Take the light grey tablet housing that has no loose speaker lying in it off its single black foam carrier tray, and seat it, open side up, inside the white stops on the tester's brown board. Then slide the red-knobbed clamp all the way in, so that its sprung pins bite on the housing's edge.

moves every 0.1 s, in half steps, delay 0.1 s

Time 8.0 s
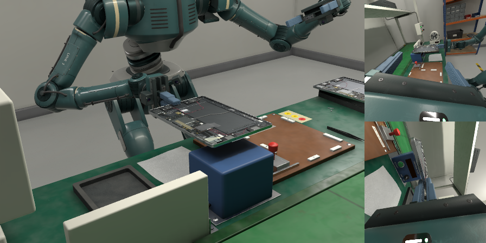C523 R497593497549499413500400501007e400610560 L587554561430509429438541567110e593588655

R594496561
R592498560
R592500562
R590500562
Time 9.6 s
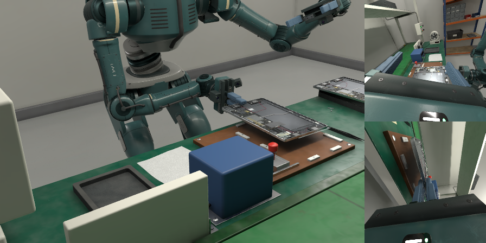C523 R542616547548504412507400499007e444621572 L587554561430509429438541567110e593588655

hold
hold
hold
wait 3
R500504498
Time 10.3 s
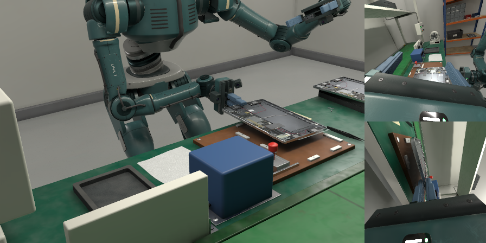C523 R542616548548505412507400499007e444621573 L587554561430509429438541566110e593588655

R500508494500502500500
R500512492501504502500
R501516490501504502500
R500514492501502502500
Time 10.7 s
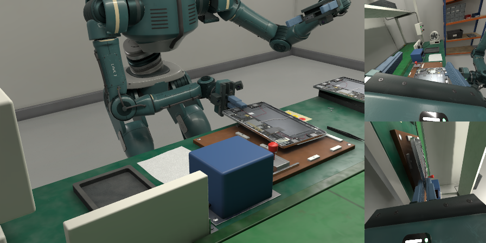C523 R542619546546507411508400497007e445621573 L587554561430509429438541566110e593588655

R500510494
R499504496500498500500
R500502498500494500500
R502500500500492500500
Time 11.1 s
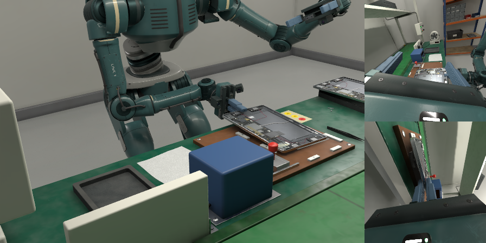C523 R542620545547508412509400496007e444621572 L587554561430509429438541566110e593588655

R501500502500492500500
R500502502500496498500
R500508500501496494500
R500512500501498494500
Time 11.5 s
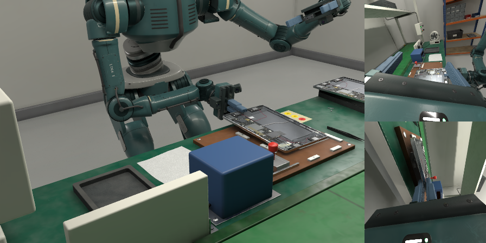C523 R542621545550508414507400495007e442621571 L587554561430509429438541566110e593588655

R502510500501498494500
R502506500
R500502500500500498519
hold
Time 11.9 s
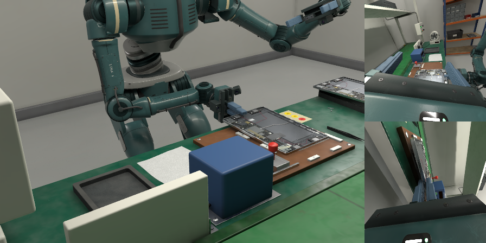C523 R542623545551507414504400494010e442621572 L587554561430509429438541567110e593588655

R500500500
hold
hold
R497500505501500502500
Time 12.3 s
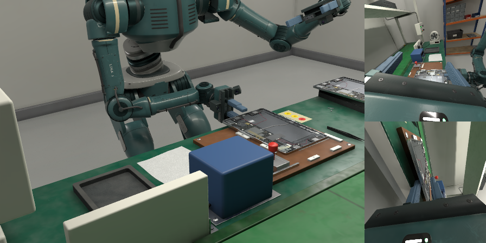C523 R542623545551507414504400494026e442621572 L587554561430509429438541566110e593588655

R493500511503500503500e497500497
R487500517505500503500e498498491
R486498521507500504500e499496487
R493494519509500506500e505498495
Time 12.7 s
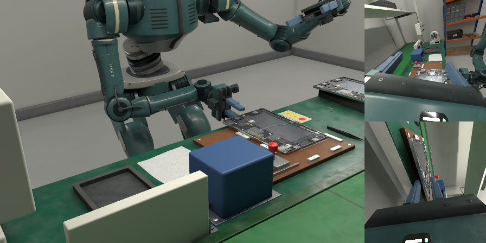C523 R540623549550511414507401491026e441621570 L587554561430509429438541567110e593588655

R503488513509500506500
R510486502509500506500
R514488493509500506500
R517492482509500504500e515500508
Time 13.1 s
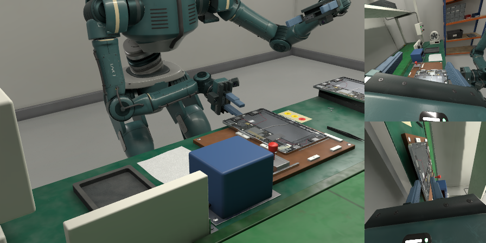C523 R541620550550520416512402484026e444621571 L587554561430509429438541566110e593588655

R519496472509500504500e515498506
R520500470509500506500e516496496
R518500469507500506500
R518500471505500503500
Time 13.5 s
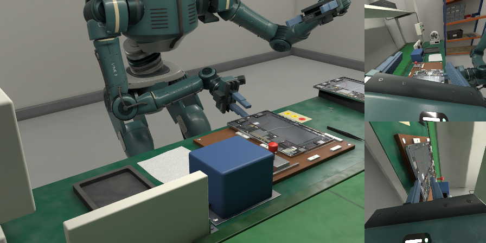C523 R545620544549527417516404478026e447620571 L587554561430509429438541566110e593588655

R515500473503500503500
R512500476
R511500480502500500500
R508502484
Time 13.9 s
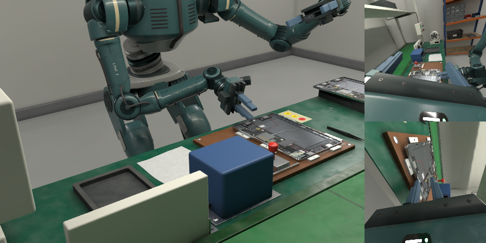C523 R548620539548530418517404476026e450619569 L587554561430509429438541566110e593588655

R505502487
R500500485
R498500485
R504502491
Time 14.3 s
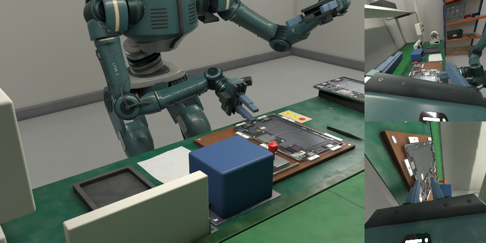C523 R549620538549531418517405475027e449619569 L587554561430509429438541566110e593588655

R513502497
R507500506
R497500512
R490498514
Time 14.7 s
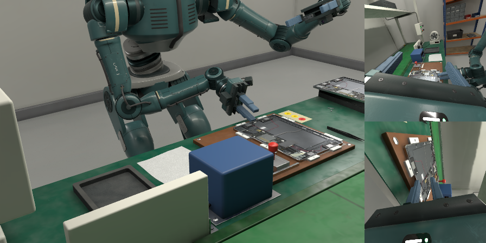C523 R549620539548530418517405475026e450619570 L587554561430509429438541566110e593588655

R485494511
R488496507e491500494
Re498500493
hold
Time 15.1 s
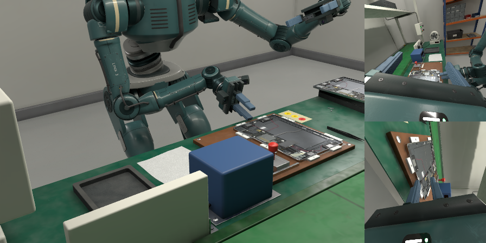C523 R547620541548530418517405476026e448620570 L587554561430509429438541566110e593588655

hold
hold
R500488500
R500474500500500498524
R500458498505506495500
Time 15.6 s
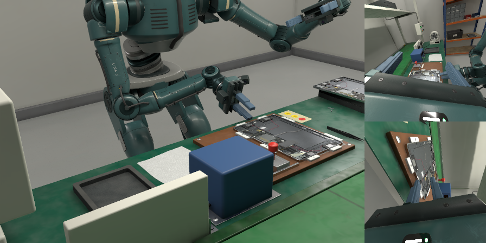C523 R547618541548530418517404476026e449620570 L587554561430509429438541567110e594588655

R501446494511510490500
R502438490516516485500e540490504
R504440484519520482500e551480484
R506448477522522479500e551476476
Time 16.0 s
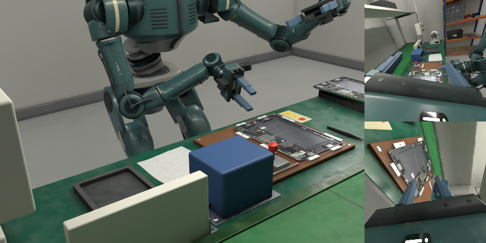C523 R547606540543534416506406465050e457617570 L587554561430509429438541566110e594588655

R505460470522522479500e542476480
R501478457522522479500e530482487
R500494444524522479500e520490495
R498504435524522479500e515494498
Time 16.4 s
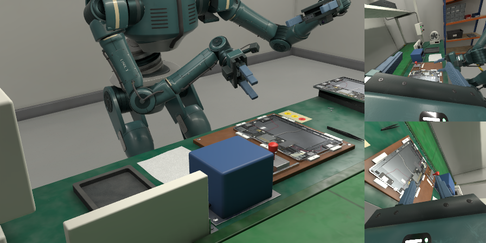C523 R548599532535541416484414451050e464614567 L587554561430509429438541566110e593588655

R498508434522522479500e515492498
R498510434522522479500e516492496
R498508435522522479500e518490494
R498508435522522479500e518488492
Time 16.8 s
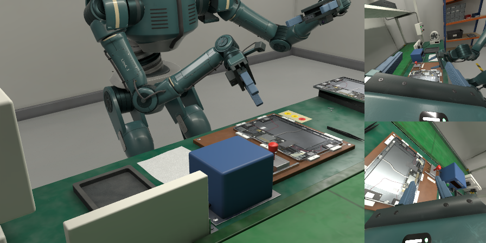C523 R547601517529551419462428441050e468612566 L587554561430509429438541566110e594588655

R498510434522522479500
R498510434522522479500
R498508435521522481500
R498508435522522479500
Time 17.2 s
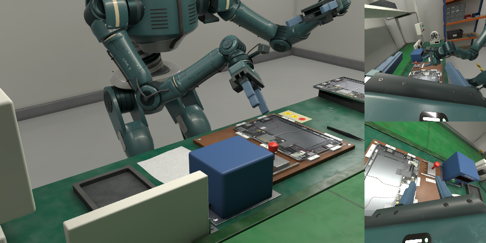C523 R547603503524560424442446439050e473608564 L587554561430509429438541566110e594588655

R500508434522522479500
R500508436522522479500e521472474
R499508438521520481500e518470469
R498508444519518482500
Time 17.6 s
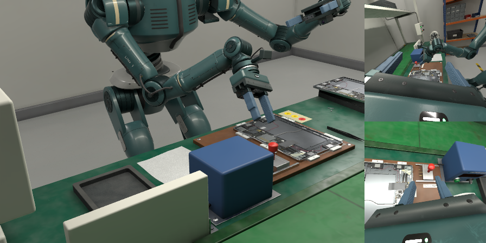C523 R547605488522569432425468443050e478602559 L587554561430509429438541566110e593588655

R500506452517516484500
R500504467511512488500
R501502480506508493500
R501500490
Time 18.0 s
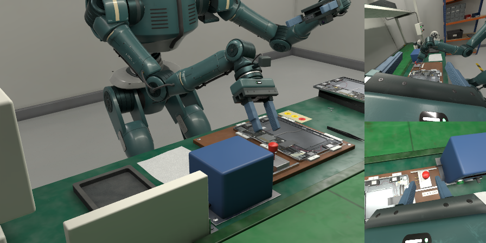C523 R547606480523574437417481448050e480598555 L587554561430509429438541566110e593588655

hold
hold
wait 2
R501506496
R502512492
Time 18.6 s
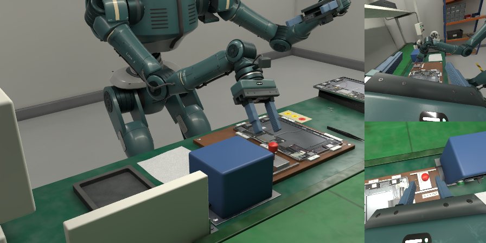C523 R547606478523574437416483449050e481597555 L587554561430509429438541567110e593588655

R506522485
R509530480
R510534478
R508532477
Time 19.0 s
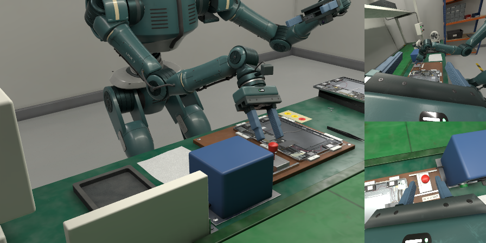C523 R549611475523574437416483449050e481596553 L587554561430509429438541566110e593588655

R506524483
R504516491
hold
R500502498
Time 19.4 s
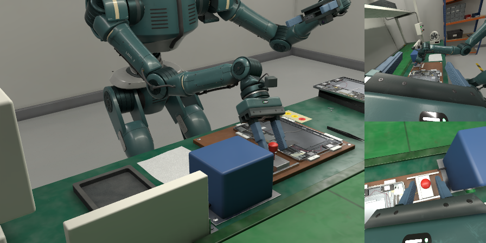C523 R550616472523574437416483449050e481595552 L587554561430509429438541566110e593588655

R500500500500500500460
R500500500500500500460
R500500500500500500460
R500500500500500500460
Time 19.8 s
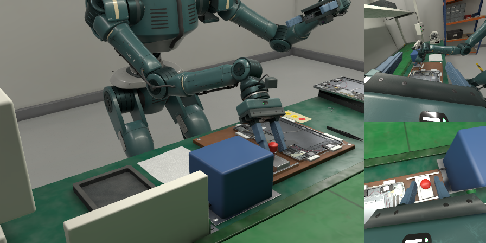C523 R550616472523574437416483449035e481595552 L587554561430509429438541566110e593588655

hold
hold
hold
R505500503
R511500507
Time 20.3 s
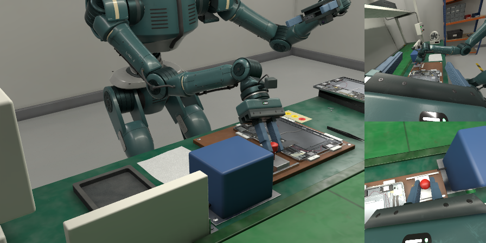C523 R550616471523574437416483449024e481595552 L587554561430509429438541566110e593588655

R518500511
R519500513
R519500513
R519500513e504494499
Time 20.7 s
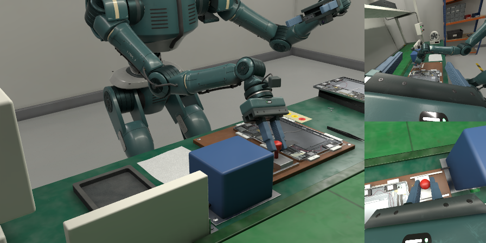C523 R553616474523574437416483449024e483594553 L587554561430509429438541566110e593588655

R512500509
R511500507
hold
R511500507500498500526
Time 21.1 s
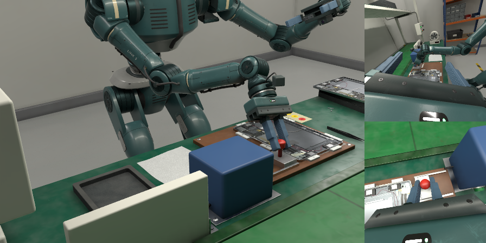C523 R555616475522574437415483450024e484593553 L586554561430509429438541567110e593588655

R507500506
R502500500
R495500497
R497500497
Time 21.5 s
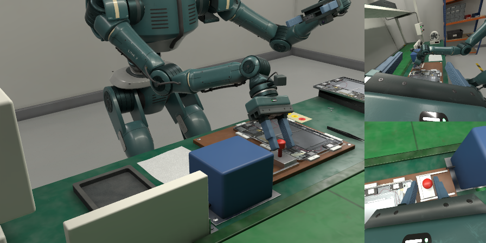C523 R555616475523574437416483449050e484593553 L587554561430509429438541566110e593588655

hold
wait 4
R500498502
R496492507
R494482515
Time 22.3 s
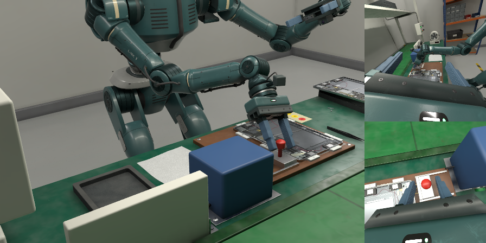C523 R555616475523574437416483449050e483594553 L587554561430509429438541567110e593588655

R489464528
R484448539500500500540
R482430547500500500540
R482418547500500500540e507500512
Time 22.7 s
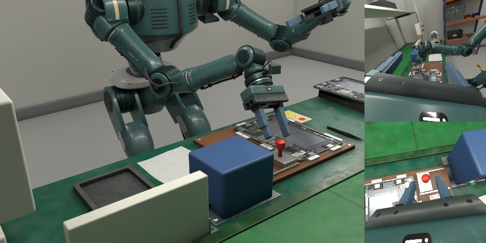C523 R552607482523574437416483449056e484596558 L587554561430509429438541567110e593588655

R485422544500500500540e509494504
R487432534502502500540e508488494
R490450524e502488484
R493472513e498492485
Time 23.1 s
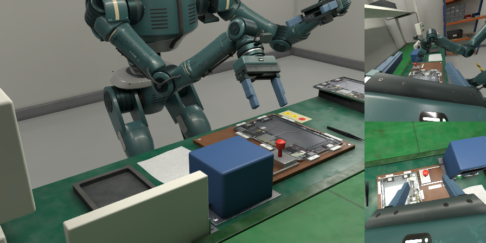C523 R549591491523574437416483449092e485595557 L587554561430509429438541567110e593588655

R497488505e498496491
hold
hold
R500500500
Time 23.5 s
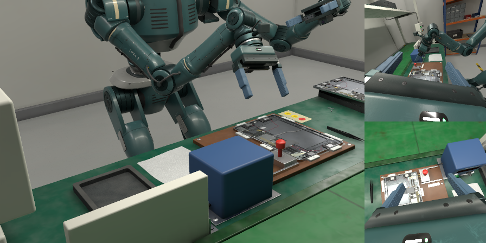C523 R549588492523575437416483449110e485594556 L587554561430509429438541566110e593588655

hold
hold
hold
hold
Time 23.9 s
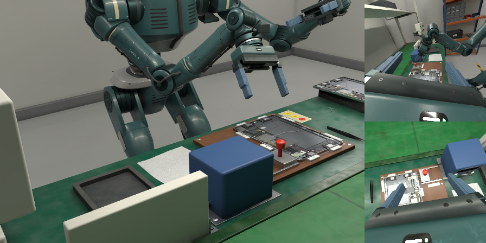C523 R549588492523575437416483449110e485594556 L587554561430509429438541566110e593588655

hold
hold
hold
hold
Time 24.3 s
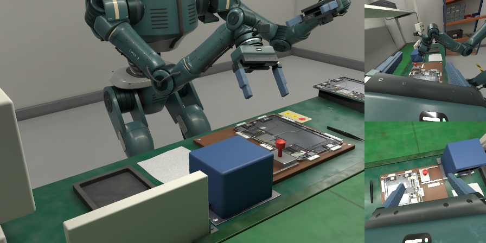C523 R549588492523575437416483449110e485594556 L587554561430509429438541566110e593588655

done
